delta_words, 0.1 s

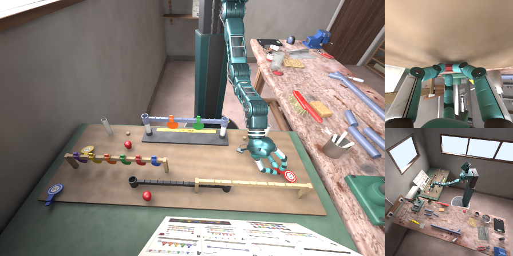R 326 575 361, 63 70 -34, 72 -35 60, 17, tips 0 -17 153, 14 8 153, -14 8 152. Base. Camera 612, 0 71 71, 100 -1 0

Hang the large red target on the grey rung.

R right 0 close 17t500511494i486491491m512493493 B500500500
